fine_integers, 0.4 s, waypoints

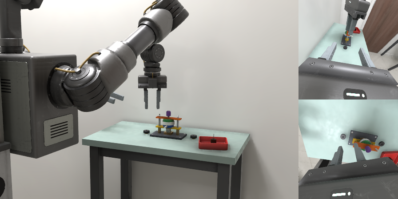R 560 -194 116, 0 0 -100, 51 -86 0, 35. L 541 -37 132, 11 -96 -26, -99 -11 0, 70. Base. Camera -719 -887 379, 86 48 -16, 48 -87 1
55958,-19400,11562,30254,8335,57,3458,54107,-3664,13176,14935,-13365,11448,6970,0,0,0

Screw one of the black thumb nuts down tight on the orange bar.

55864,-17166,7562,26139,17371,41,3458,54109,-3665,13145,14902,-13362,11455,6970,3,0,0
